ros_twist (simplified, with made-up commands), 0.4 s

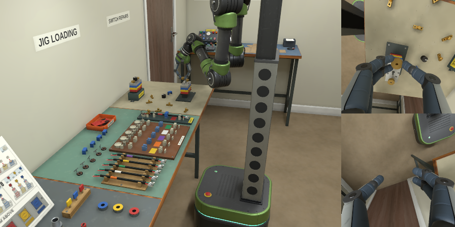R 170 -568 178, 0 0 -100, 25 97 0, 62, tips 0 -40 145, 12 39 146, -12 39 147. L 371 -48 163, 0 0 -100, 99 16 0, 16, tips 0 16 145, 12 -17 147, -12 -17 146. Base. Camera -155 1704 743, 30 -86 -41, -95 -32 -2

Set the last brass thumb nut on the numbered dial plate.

right_twist: {linear: {x: 0.001, y: -0.001, z: -0.001}, angular: {x: 0.00, y: 0.00, z: 0.00}}
right_gripper: {position: 0.063}
right_thumb: {thumb_x: 0.000, thumb_y: 0.000, thumb_z: 0.000}
right_index: {index_x: 0.000, index_y: 0.000, index_z: 0.000}
right_middle: {middle_x: 0.000, middle_y: 0.000, middle_z: 0.000}
left_twist: {linear: {x: 0.002, y: -0.043, z: -0.025}, angular: {x: -0.01, y: 0.02, z: 0.07}}
left_gripper: {position: 0.001}
left_thumb: {thumb_x: 0.000, thumb_y: 0.000, thumb_z: 0.000}
left_index: {index_x: 0.000, index_y: 0.000, index_z: 0.000}
left_middle: {middle_x: 0.000, middle_y: 0.000, middle_z: 0.000}
cmd_vel: {linear: {x: 0.000, y: 0.000}, angular: {z: 0.000}}
